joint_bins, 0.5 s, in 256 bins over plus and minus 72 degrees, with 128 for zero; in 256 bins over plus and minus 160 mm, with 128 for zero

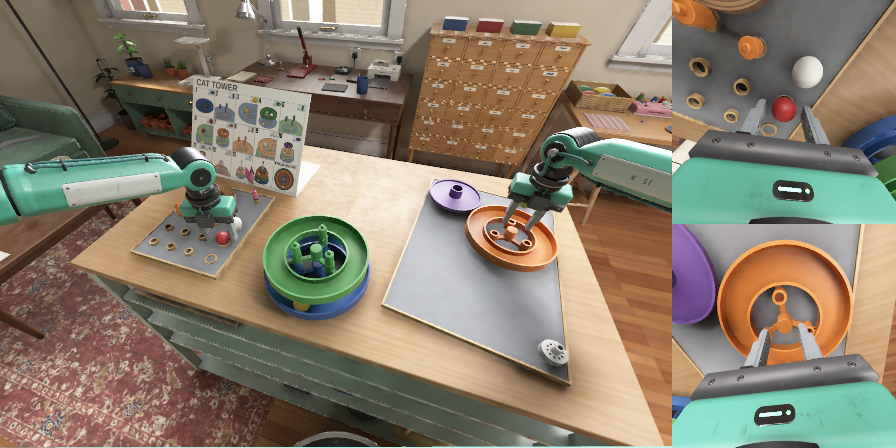R joints 94 61 -104 85 -87 80 -130, 628 -462 71, 1 1 -100, -44 -90 -2, 42. L joints 95 48 -110 96 91 -74 47, 613 295 33, 0 1 -100, 0 -100 -1, 52. Torso joints 631. Base. Camera 137 -1 564, 70 0 -71, 0 -100 0

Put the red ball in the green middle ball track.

128 128 128 128 128 128 128 97 128 128 128 128 128 128 128 71 128 128 128 128
